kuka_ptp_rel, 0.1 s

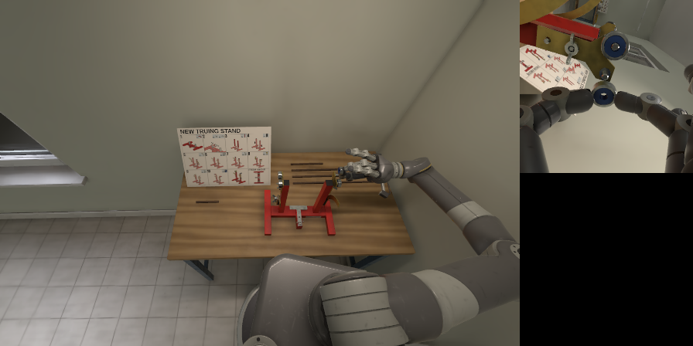R joints 71 96 69 84 -38 107 -158, 521 -25 306, -22 98 0, -22 -5 97, 21, tips 0 -26 159, 30 95 176, 0 19 161, -30 95 176. Torso joints 975. Base. Camera 9 172 982, 54 12 -83, 22 -98 0

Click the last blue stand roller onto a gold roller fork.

PTP_REL {A1 0.63, A2 0.12, A3 -0.19, A4 0.70, A5 0.21, A6 -0.43, A7 0.09}
GRIP(6.9)
